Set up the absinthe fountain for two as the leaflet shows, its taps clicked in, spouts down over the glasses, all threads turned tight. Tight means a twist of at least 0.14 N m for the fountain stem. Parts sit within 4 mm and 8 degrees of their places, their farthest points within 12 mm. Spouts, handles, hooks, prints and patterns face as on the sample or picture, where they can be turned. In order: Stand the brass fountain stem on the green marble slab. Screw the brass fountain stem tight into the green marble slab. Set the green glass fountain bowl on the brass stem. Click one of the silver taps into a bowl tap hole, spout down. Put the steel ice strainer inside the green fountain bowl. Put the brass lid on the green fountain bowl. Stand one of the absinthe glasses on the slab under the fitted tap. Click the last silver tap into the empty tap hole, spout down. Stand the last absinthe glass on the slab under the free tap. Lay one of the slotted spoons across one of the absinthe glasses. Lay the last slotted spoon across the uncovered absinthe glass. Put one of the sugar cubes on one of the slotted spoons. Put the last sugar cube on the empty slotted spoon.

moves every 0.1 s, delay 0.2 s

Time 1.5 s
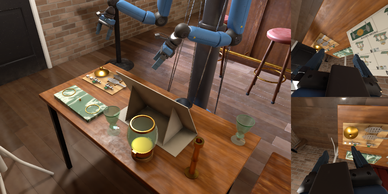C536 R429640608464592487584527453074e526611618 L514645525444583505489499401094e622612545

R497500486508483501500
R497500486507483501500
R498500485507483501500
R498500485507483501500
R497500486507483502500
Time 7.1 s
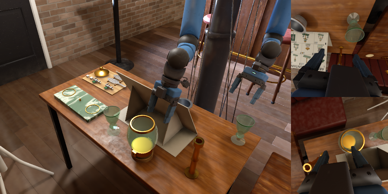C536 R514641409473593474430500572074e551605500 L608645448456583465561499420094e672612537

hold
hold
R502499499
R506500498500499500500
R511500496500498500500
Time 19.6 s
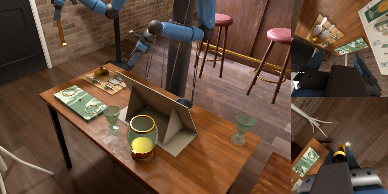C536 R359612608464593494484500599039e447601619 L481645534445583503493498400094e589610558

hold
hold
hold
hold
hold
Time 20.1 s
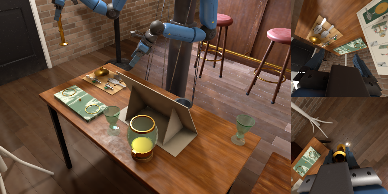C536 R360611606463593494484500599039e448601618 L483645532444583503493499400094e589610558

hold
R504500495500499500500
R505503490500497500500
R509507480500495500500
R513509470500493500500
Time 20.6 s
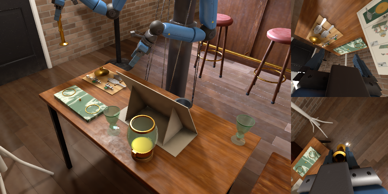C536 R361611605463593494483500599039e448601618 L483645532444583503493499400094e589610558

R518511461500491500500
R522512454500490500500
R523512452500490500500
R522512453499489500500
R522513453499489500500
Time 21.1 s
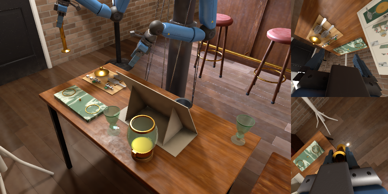C536 R369617588465593489470500595039e455604613 L482645533444583503493499400094e589610558

R521513453500489500500
R522513453500489500500
R523513453500489500500
R523513453500489500500
R522512453499489500500
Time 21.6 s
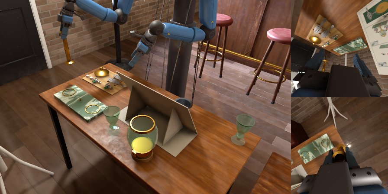C536 R381625561467593482451500587039e462606607 L482645533444583503493499400094e589610558

R521512453499489500500
R522513453500489500500
R522514454500489500500
R521515454500489500500
R521516455500489500500
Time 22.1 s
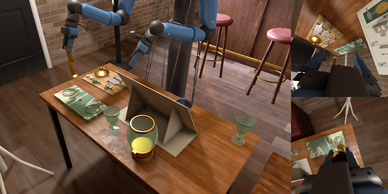C536 R393633535472593475434500575039e465605600 L483645533444583503493499400094e589610558

R521517456500490500500
R518518463500491500500
R514519472499492500500
R508515483499494499500
R503510493500497499500
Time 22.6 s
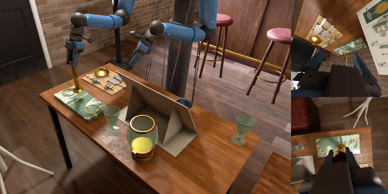C536 R404644511477593471420499560039e466602591 L483645532444583503493499400094e589610558

R500504498500499500500
hold
hold
hold
hold
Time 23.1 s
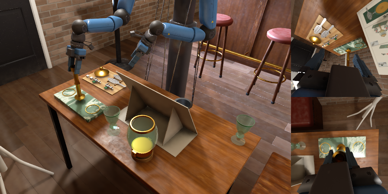C536 R406649506479593469417500556039e466601589 L482645533444583503493499400094e589610558

hold
hold
R499499501
hold
R500498501
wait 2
R500502501
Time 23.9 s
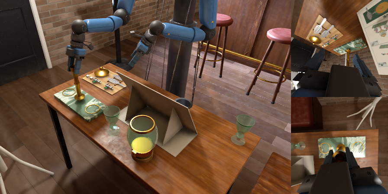C536 R406649506479593469417500556039e466601589 L482645532444583503493499400094e589610558

R500505501499500500500
R500507501
R500507501
R501506500
R501504500
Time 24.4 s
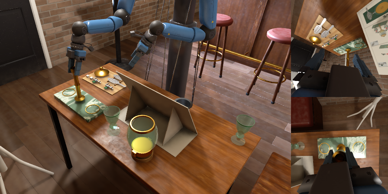C536 R406652506479592468417501556039e466601589 L482645532444583503493499400094e589610558

R500501500
hold
hold
R501499503500502500500
R501499503500504500500
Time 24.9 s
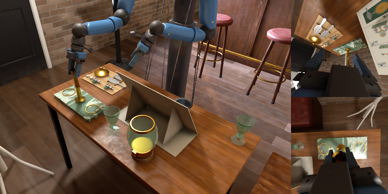C536 R406654506479592468417500556039e466601589 L483645532444583503493499400094e589610558

R501499503500507500500
R500499503500511500500
R500499504500515500500
R500499504500517500500
R500499504500517500500
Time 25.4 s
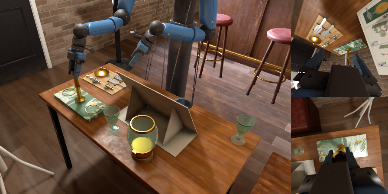C536 R405654506475592471425500566039e466601589 L482645532444583503493499400094e589610558

R501499504500518500500
R501499504500518500500
R501499504500518500500
R501499504500518500500
R501499504500518500500
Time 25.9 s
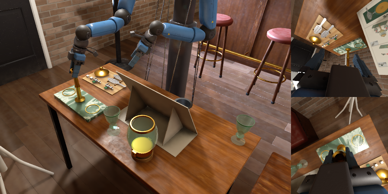C536 R405654507467592481451500587039e467600586 L482645532444583503493499400094e589610558

R501499503500518500500
R502499503500518500500
R502499503500518500500
R502499503500518501500
R502499503500518501500
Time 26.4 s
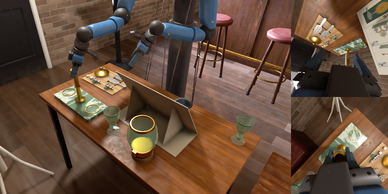C536 R404654507462592493482500598039e467598582 L482645532444583503493499400094e589610558

R502499503500518500500
R502499503500518500500
R502499502500518500500
R502499502500516500500
R503499501500513500500
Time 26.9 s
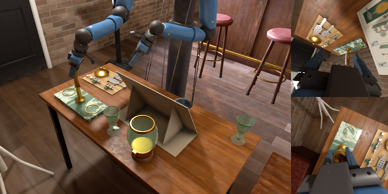C536 R404654508462592506516500599039e465594576 L482645532444583503493499400094e589610558

R502499501500509500500
R502500501500505500512
hold
R502500500500501500500
hold
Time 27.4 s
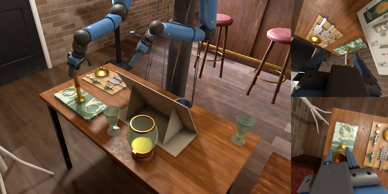C536 R405654509464592512533500594039e464590572 L482645533444583503493499400094e589610558

R501499500
hold
hold
R500500500499499499500
R500500500499497497500
R501500500499494494500
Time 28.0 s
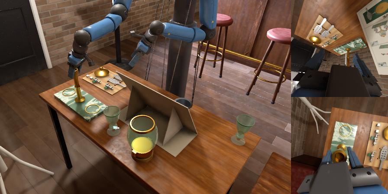C536 R405654509464592513534500594051e464590571 L483645533444583503493499400094e589610558

R502499499499492492500
R502499499499490489500
R502499499498488487500
R502499500498488487500
R502499500498488487500
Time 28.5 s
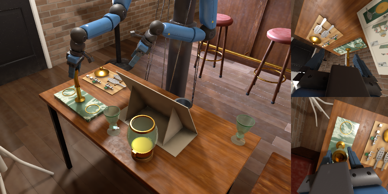C536 R406654508475596507522499598051e461590573 L483645533444583503493499400094e589610558

R502499500499489488500
R502499500499491490500
R501498500499494493500
R501499500500494496500
R501499500500483498500
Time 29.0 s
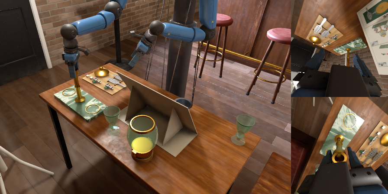C536 R407653508496600501500499600051e455587573 L483645533444583503493499400094e589610558

R500500500500469499500
R500500500500457500500
R500500500500449500500
R500500500500446500500
R500499500500446500500
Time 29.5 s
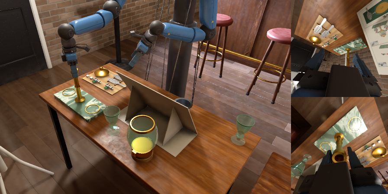C536 R407653508500600500456500590051e454586572 L483645533444583503493499400094e589610558

R500499500500446500500
R501500500500446500500
R500500500500446500500
R500500500500446500500
R500500500500446500500
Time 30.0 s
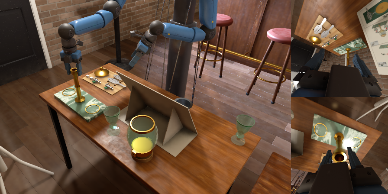C536 R407653508500600500400500509051e454586572 L483645533444583503493499400094e589610558

R500500500500446500500
R500499500500446500500
R500499501500446500500
R500500501500446500500
R500500500500446500500
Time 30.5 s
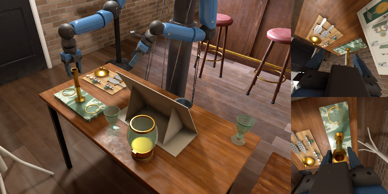C536 R407653508500600500441500419051e454586572 L483645533444583503493499400094e589610558

R500499500500446500500
R500499500500447500500
R500500500500453500500
R500500500500462500500
R500500500500477500500
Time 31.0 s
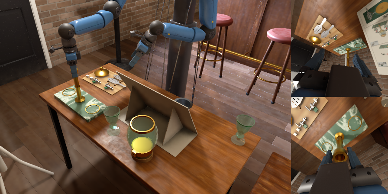C536 R407653508500600500539500408051e454586572 L483645533444583503493499400094e589610558

hold
hold
R501499500500500500479
hold
hold
hold
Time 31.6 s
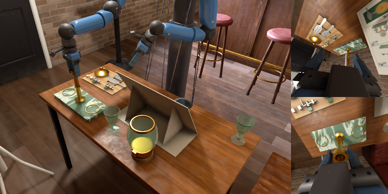C536 R407653508500600500570500428051e454586572 L483645533444583503493499400094e589610558

hold
hold
hold
hold
R499500500500516500500
R499500500500534500500
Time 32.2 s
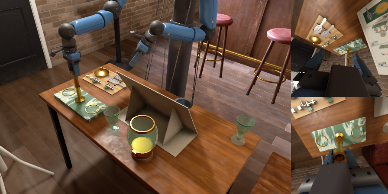C536 R407653508500600500570500428039e454586572 L483645532444583503493499400094e589610558

R499500501500545500500
R500500501500550500500
R500500501500553500500
R500500501500554500500
R500500501500554500500
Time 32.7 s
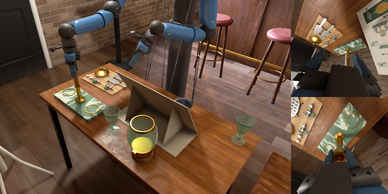C536 R407653508500600500504500400039e454586572 L483645532444583503493499400094e589610558

R500500501500554500500
R500500501500554500500
R500500501500554500500
R500500501500554500500
R500500501500554500500
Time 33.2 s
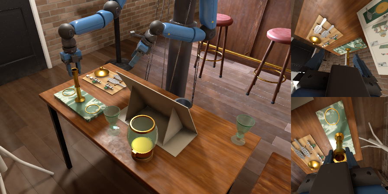C536 R407653508500600500416500445039e454586572 L483645532444583503493499400094e589610558

R499500501500554500500
R499499501500554500500
R499499501500554500500
R499499501500554500500
R499499501500554500500
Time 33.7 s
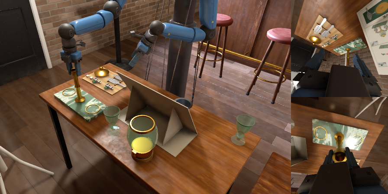C536 R407653508500600500410500544039e454586572 L483645532444583503493499400094e589610558

R499499501500554500500
R499499501500554500500
R499499501500554500500
R499499501500554500500
R499499501500554500500
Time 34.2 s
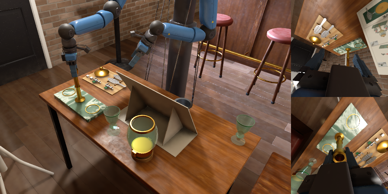C536 R407654508500600500491500600039e454586572 L483645532444583503493499400094e589610558

R499499501500554500500
R499499501500554500500
R499499501500554500500
R499499501500554500500
R499499501500554500500
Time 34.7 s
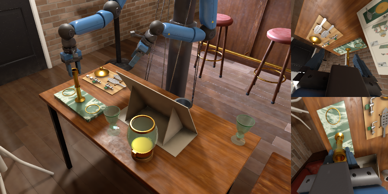C536 R407654508500600500581500559039e454586572 L483645532444583503493499400094e589610558

R500499501500553500500
R500499501500548500500
R500499501500538500500
R500499501500522500500
hold
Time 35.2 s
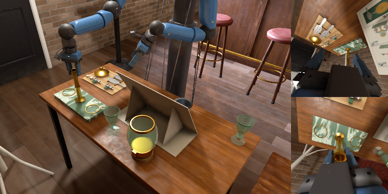C536 R407654508500600500595500468039e454586572 L483645532444583503493499400094e589610558

R500499501500501500500
hold
R500499501500500500513
hold
hold
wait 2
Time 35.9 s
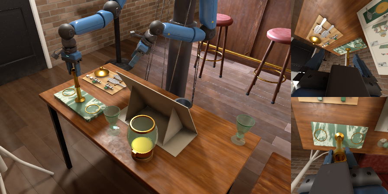C536 R407654508500600500590500456039e454586572 L483645532444583503493499400094e589610558

R500499500
R500499500500497500500
R500499500500484500500
R500500500500468500500
R500500500500456500500
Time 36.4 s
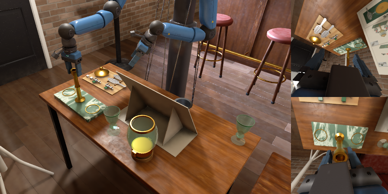C536 R407653508500600500591500458052e454586573 L483645533444583503493499400094e589610558

R500499500500450500500
R500499500500447500500
R500500500500446500500
R500500500500446500500
R500500500500446500500
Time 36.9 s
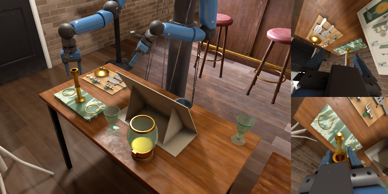C536 R407653508500600500593500537052e454586572 L483645533444583503493499400094e589610558

R500500500500446500500
R500500500500446500500
R500499500500446500500
R500499500501446500500
R500500500501446500500
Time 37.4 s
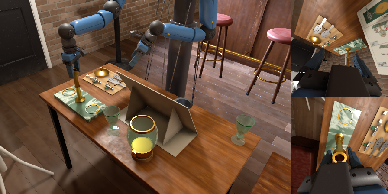C536 R407654508500600500516500599052e454586572 L483645533444583503493499400094e589610558

R501500500500446500500
R501500501500446500500
R500500501500446500500
R500499500500446500500
R500499500500446500500
